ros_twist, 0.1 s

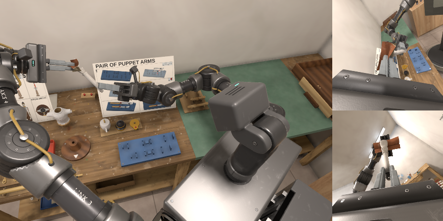R 570 26 454, 38 78 50, 82 -4 -57, 14. L 635 79 536, -32 -85 -42, -47 53 -70, 2. Base. Camera 48 292 1047, 38 -47 -80, -73 -68 5

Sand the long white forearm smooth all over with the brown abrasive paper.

right_twist: {linear: {x: 0.000, y: 0.000, z: 0.000}, angular: {x: 0.00, y: 0.00, z: 0.00}}
right_gripper: {position: 0.000}
left_twist: {linear: {x: -0.052, y: 0.001, z: 0.038}, angular: {x: 0.00, y: 0.00, z: 0.00}}
left_gripper: {position: 0.005}
cmd_vel: {linear: {x: 0.000, y: 0.000}, angular: {z: 0.00}}
